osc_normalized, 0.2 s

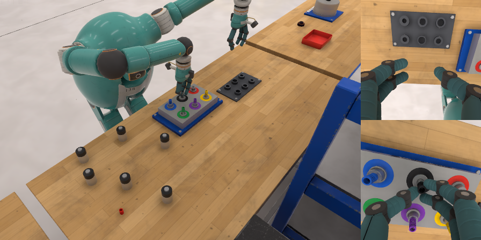R 380 71 947, -8 6 -100, -29 95 8, 2, tips 0 -11 144, 12 12 146, -12 5 144. L 419 374 1071, -1 0 -100, 3 -100 0, 40, tips 0 29 145, 12 -28 147, -12 -27 146. Base. Camera 1052 -603 1700, -52 50 -70, 71 71 -2

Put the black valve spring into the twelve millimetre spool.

[0.001, 0.000, -0.006, 0.000, 0.000, 0.000, 1.00, 0.000, -0.019, 0.010, 0.000, 0.043, 0.019, 0.000, 0.000, 0.000, 0.000, 0.000, 0.000, 0.000, 0.000, 0.000, 0.37, 0.000, 0.000, 0.000, 0.000, 0.000, 0.000, 0.000, 0.000, 0.000, 0.000, 0.000, 0.000]
